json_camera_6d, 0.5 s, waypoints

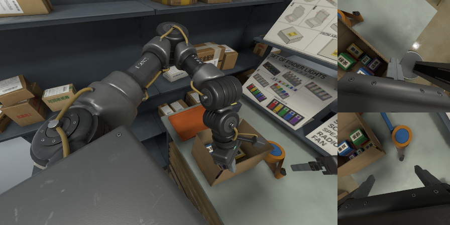R 492 186 459, -2 44 90, 100 -5 4, 110. L 220 192 466, 37 82 44, -62 56 -54, 0. Base. Head 49 46. Camera 696, 0 -69 -72
{"right": {"position": [0.492, 0.186, 0.459], "rotation": [-0.059, -0.899, 0.435, 0.998, -0.046, 0.041], "gripper": 0.110}, "left": {"position": [0.220, 0.192, 0.466], "rotation": [0.693, 0.071, -0.717, -0.621, 0.564, -0.544], "gripper": 0.000}, "base": [0.000, 0.000, 0.000], "head": [0.852, 0.805]}

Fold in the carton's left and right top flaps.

{"right": {"position": [0.491, 0.185, 0.459], "rotation": [-0.059, -0.898, 0.435, 0.998, -0.046, 0.040], "gripper": 0.110}, "left": {"position": [0.220, 0.192, 0.466], "rotation": [0.693, 0.071, -0.717, -0.621, 0.564, -0.544], "gripper": 0.000}, "base": [0.000, 0.000, 0.246], "head": [0.851, 0.805]}
